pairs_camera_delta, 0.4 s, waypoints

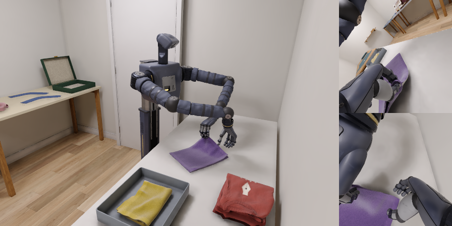R 328 190 1354, -38 90 22, 78 18 60, 49, tips 15 15 124, 21 79 126, 4 79 126, -13 80 122, -28 82 109. L 235 151 1448, -5 99 16, 84 -4 54, 0, tips 16 -47 120, 21 -61 125, 5 -61 126, -13 -54 122, -27 -56 109. Base. Camera 742, 2 -93 -36

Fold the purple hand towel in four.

R: position x=+4 y=+35 z=+15 rotation rx=+0.0 ry=-1.0 rz=+2.5 grip=-1 thumb thumb_x=+0 thumb_y=+0 thumb_z=+0 index index_x=+0 index_y=+0 index_z=+0 ring ring_x=+0 ring_y=+0 ring_z=+0 little little_x=+0 little_y=+0 little_z=+0 | L: position x=+0 y=+0 z=-1 thumb thumb_x=+2 thumb_y=-17 thumb_z=-9 index index_x=-1 index_y=+17 index_z=-7 middle middle_x=+0 middle_y=+10 middle_z=-4 ring ring_x=+0 ring_y=+0 ring_z=+0 little little_x=+0 little_y=+0 little_z=+0 | base forward=+0 left=+0 turn_left=+0.0
